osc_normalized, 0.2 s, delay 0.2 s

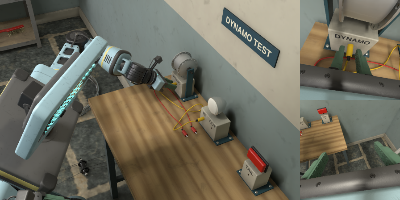R 352 -327 368, 79 24 -56, 37 -92 12, 110. L 528 535 58, 71 40 -58, 50 -87 1, 26. Base. Camera 551 -675 1067, -7 73 -67, 99 10 0

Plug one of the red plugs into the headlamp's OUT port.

[0.000, 0.000, 0.000, 0.000, 0.000, 0.000, -1.00, -0.006, 0.005, 0.005, 0.000, 0.000, 0.000, 0.50, 0.000, 0.000, 0.000]
